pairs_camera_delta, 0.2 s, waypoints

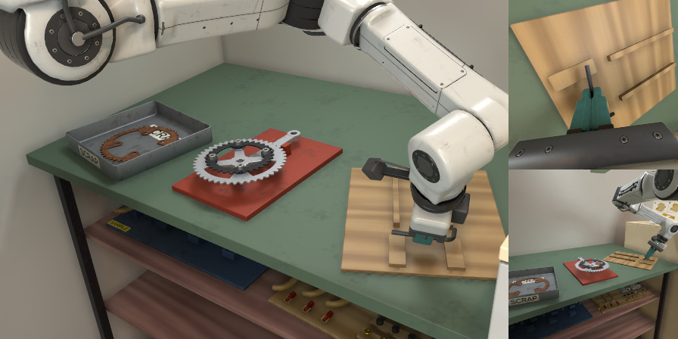R 258 97 877, 12 53 84, 28 -83 48, 5. Base. Camera 575, -9 -87 -48

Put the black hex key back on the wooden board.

position x=+2 y=+16 z=+9 rotation rx=+2.6 ry=+2.3 rz=+0.5 grip=+5 | base forward=+0 left=+0 turn_left=+0.0
